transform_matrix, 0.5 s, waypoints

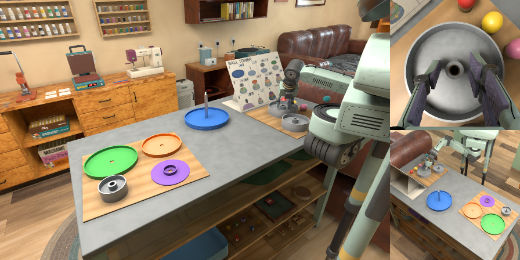R 501 -470 56, 20 -45 -87, -91 -42 0, 44. Base. Camera 203 660 521, 56 -68 -48, -79 -61 -6
matrix: 0.367 -0.908 0.205 0.501 -0.790 -0.420 -0.446 -0.470 0.491 0.002 -0.871 0.056; gripper: 0.044
base: 0.000 0.000 0.000

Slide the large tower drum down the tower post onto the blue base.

matrix: 0.366 -0.908 0.205 0.502 -0.790 -0.420 -0.447 -0.470 0.491 0.002 -0.871 0.056; gripper: 0.000
